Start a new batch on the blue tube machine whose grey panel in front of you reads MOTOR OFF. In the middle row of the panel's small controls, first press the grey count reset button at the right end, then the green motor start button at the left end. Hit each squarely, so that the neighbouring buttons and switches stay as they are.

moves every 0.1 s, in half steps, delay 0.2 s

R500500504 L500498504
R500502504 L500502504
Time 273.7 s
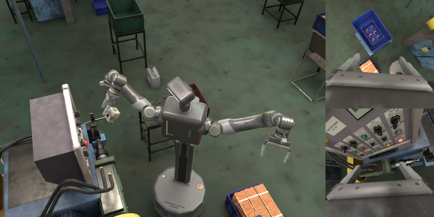C548 R411847563450573453476540588110e417850644 L651849477484590459406499535110e668851551

R501510503e500510500 L501508503e500510500
R499520502e503518502 L499518502e498516503
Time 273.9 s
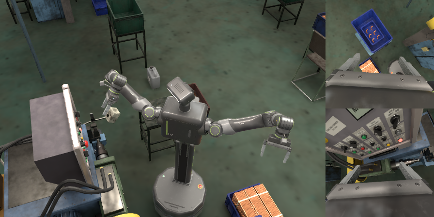C548 R411847563450573453476540588110e417850643 L651849478484590459406499535110e668851550

R498528503e505528503 L500530504e498528503
R500536504e502538501 L500538504e500540500
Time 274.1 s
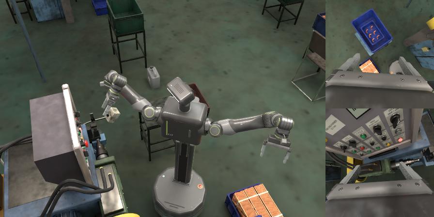C548 R412849563450573453476540588110e417852643 L651851477484590459406499535110e668853550

R500546504e489550491 L500544504e505554491
R501552503e478558483 L501550503e509566480
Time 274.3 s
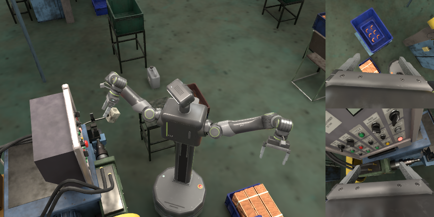C548 R411853563450573453476540588110e417856643 L651855477484590460406499535110e668858550

R499548502e481554485 L499548502e508564482
R499540502e498540499 L499540502e501542498
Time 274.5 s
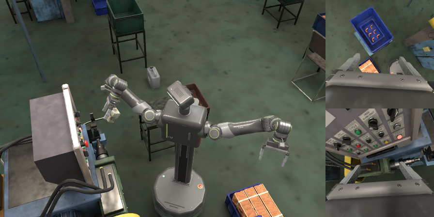C548 R412859563450573453476540588110e414863642 L651861478484590459406499535110e669865548

R500536504e505536503 L500536504e499534506
R500538507e498540499 L500538507e501542498
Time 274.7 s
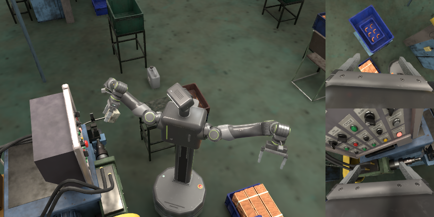C548 R411864563450573453476540588110e414868641 L651866477484590460406499535110e669870547

R499538506e498540499 L500538507e500540500
R499540502e500540500 L500540504e500540500
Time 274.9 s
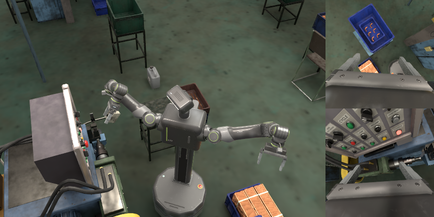C548 R412868563450573453476541588110e413872641 L651870477484590459406499535110e669875547

R499540502e503538502 L499538502e498536503
R501538503e507536504 L499536502e499532506
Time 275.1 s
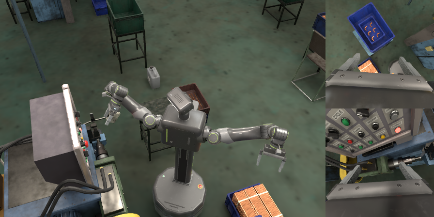C548 R411872563450573453476541588110e413877641 L651874478484590460406499535110e669879547

R500538504e500540500 L500538504e500540500
R500538504e500540500 L501538505e500540500
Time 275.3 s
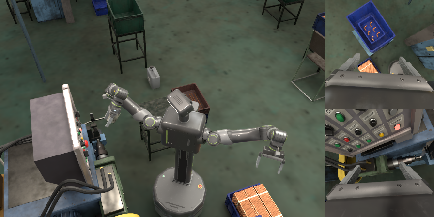C548 R411877563450573453476540588110e414881641 L651879477484590460406499535110e669883548

R499540502e500540500 L501538503e500540500
R498538503e503536502 L501536503e498534503
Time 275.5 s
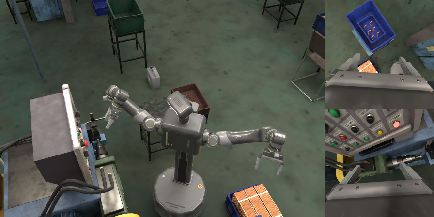C548 R412881563450573453476540588110e414885641 L651883477484590459406499535110e669888547

R500538504e503538502 L500538504e498536503
R500540504e498542499 L500540504e501544498
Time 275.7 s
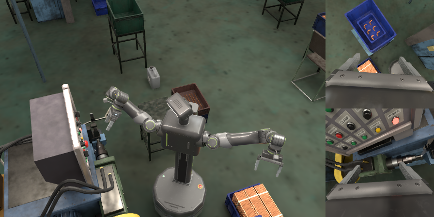C548 R411886563450573453477540588110e414890641 L651888477484590459406499535110e669892548

R501540503e500540500 L500540504e500542500
R499538502e503538502 L499538502e498536503
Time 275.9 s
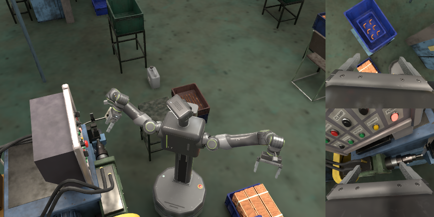C548 R411890563450573453476540588110e414894641 L651892478484590459406499535110e669896548

R500540504e500540500 L501538503e500540500
R500540504e498542499 L500540504e501542498
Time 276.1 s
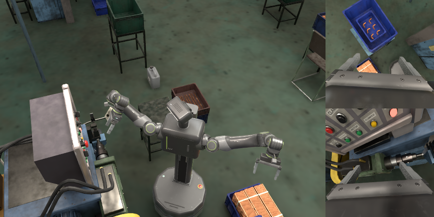C548 R411894563450573453476540588110e414898641 L651896477484590459406499535110e669901548

R501538503e505538503 L498538503e498536503
R499532502e516526512 L501532503e494520515
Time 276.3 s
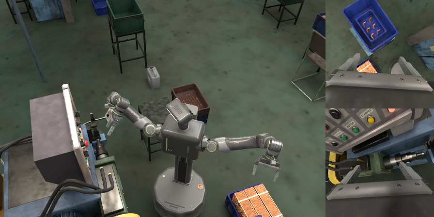C548 R411899563450573453476540588110e414903641 L651901478484590459406499535110e669905547

R498524503e525516517 L501522503e487504523
R500512504e516510512 L500512504e492502514
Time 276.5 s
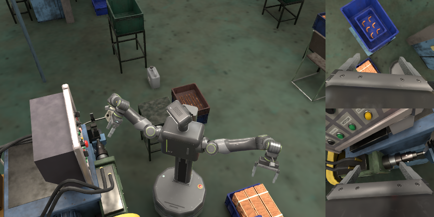C548 R411903563450573453476540588110e415906642 L651904477484590460406499535110e669908549

Re503504502
hold
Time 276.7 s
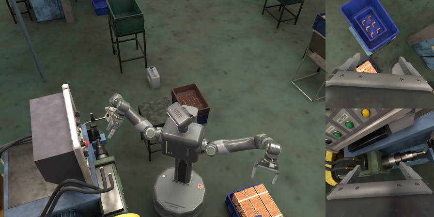C548 R411904563450573453476540588110e418907644 L651906478484590460406499535110e667908551

hold
hold
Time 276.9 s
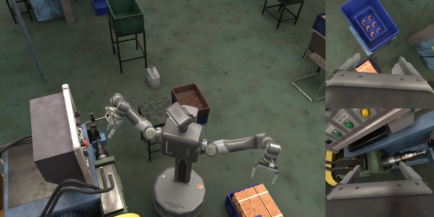C548 R411904563450573453476540588110e417907644 L651906478484590459406499535110e668908551

hold
R491492508500502507460
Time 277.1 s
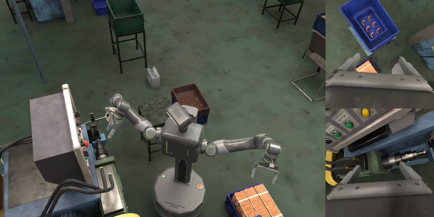C548 R411904563450573453476540588110e417907644 L651906477484590460406499535110e668908551

R477484512504504514460
R463474516506506522460
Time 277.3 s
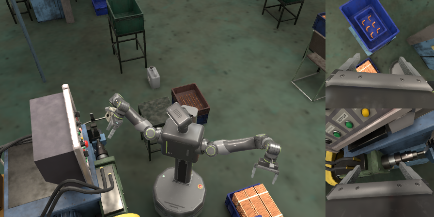C548 R411903564449572454476540589110e418907644 L651906478484590459406499535110e668908551

R452464519510508531460
R441452522512510539460
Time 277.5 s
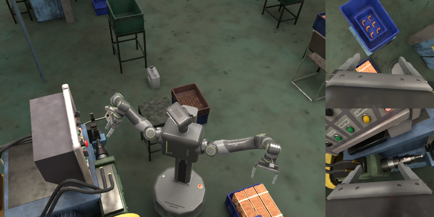C548 R405900565440568458475534591081e419906645 L651906478484590459406499535110e668908551

R433442524512512546460
R430438522514514547460
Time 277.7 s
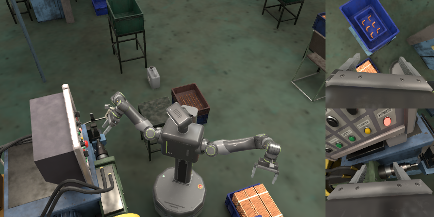C548 R399894568428559464474525593060e422903646 L651906478484590459406499535110e668908550

R431438520515514546460
R440446516514512543462
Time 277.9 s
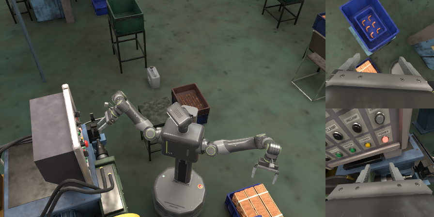C548 R393889569419550469474518595039e423902645 L651906478484590459406499535110e668908550

R449456512512510535500
R458468508508508526500
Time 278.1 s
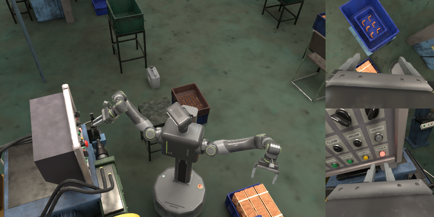C548 R385882571410536477477506597003e422902644 L651906477484590459406499535110e668908550

R470480504506506517500
R485490503503504511500
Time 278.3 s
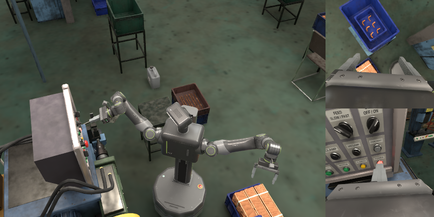C548 R381879571407530480479502598000e420903642 L651906477484590460406499535110e668908550

hold
hold
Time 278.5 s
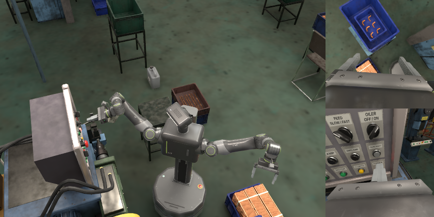C548 R379878571405526482481500598000e419903641 L651906477484590460406499535110e668908550

hold
hold
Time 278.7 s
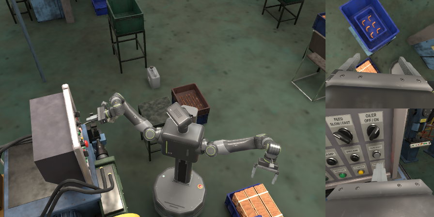C548 R379878571405526482481500598000e418903641 L651906477484590459406499535110e668908550

hold
R500500504
hold
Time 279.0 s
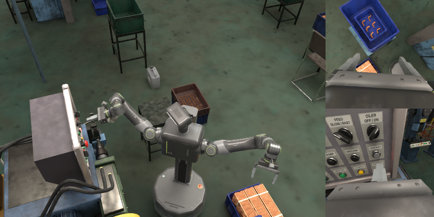C548 R379878571405526482481500598000e418903641 L651906477484590459406499535110e668908550

R500498504
hold
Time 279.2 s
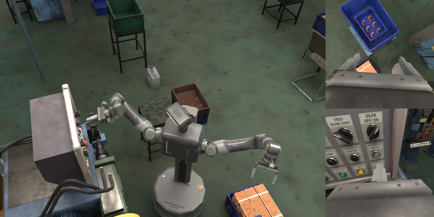C548 R379878571405526482481500598000e418904641 L651906477484590460406499535110e668908550

R500500504
hold
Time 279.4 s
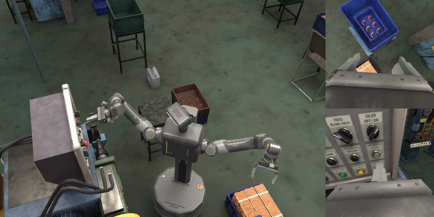C548 R379878572405526482481500598000e418903641 L651906477484590460406499535110e668908550

R495500501
R488502497
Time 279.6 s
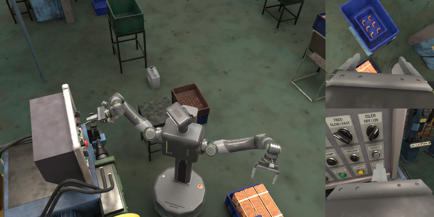C548 R379878572405526481481500598000e418904641 L651906477484590460406499535110e668908550

R476502493
R468502488
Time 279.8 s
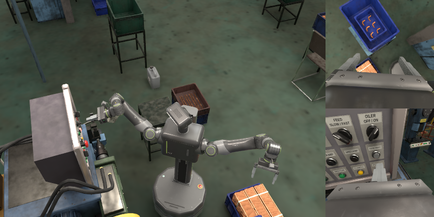C548 R377878571405526482481500598000e417904641 L651906478484590459406499535110e668908550

R465502489
R467502490
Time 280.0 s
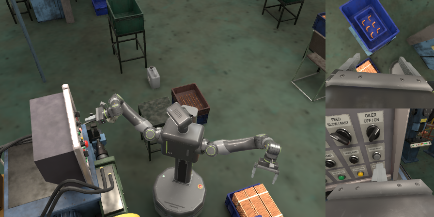C548 R375878570405526481481500598000e415905639 L651906477484590459406499535110e668908550

R470500492
R473498494
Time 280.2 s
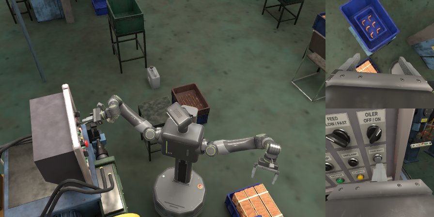C548 R370878568405526482481500598000e414906637 L651906477484590460406499535110e668908550

R477500496
R481500496
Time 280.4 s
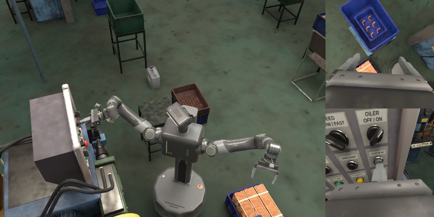C548 R368878567405526482481500598000e413906636 L651906477484590459406499535110e668908550

R480500495
R477500496
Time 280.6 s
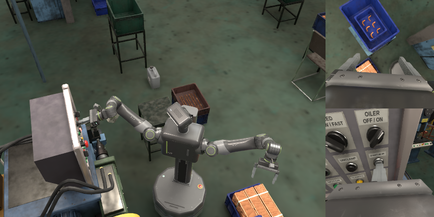C548 R367878567405526482481500598000e413907636 L652906478484590459406499535110e668908550

R477500496
hold
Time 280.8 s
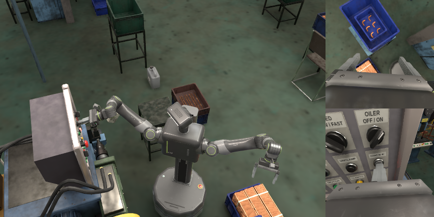C548 R366878567405526482481500598000e413906636 L652906478484590459406499535110e668908550

hold
R488500500
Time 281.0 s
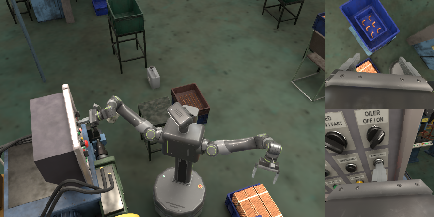C548 R366878567405527482481500598000e413906636 L652906478484590459406499535110e668908551

R501500503
R520500509
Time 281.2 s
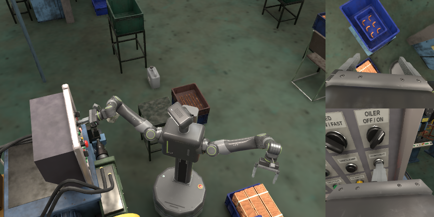C548 R367878567405527482481500598000e413907636 L652906478484590459406499535110e668908551

R540500511
R561504505500496500500
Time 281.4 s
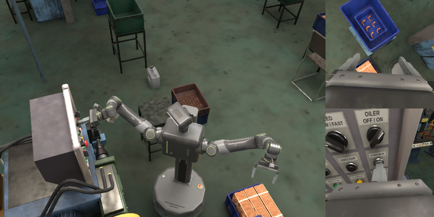C548 R369879567405526481481500598000e413906636 L650906477484590460406499535110e668908551

R576504500500494500500
R573506494
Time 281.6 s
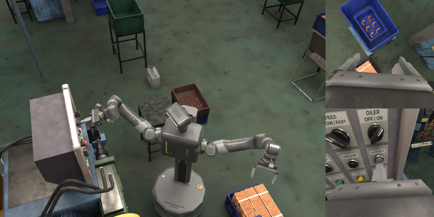C548 R374879567405526481480500598000e416904639 L650906477484590460406499535110e668908550

R561508487500496500500
R541508485498494499500
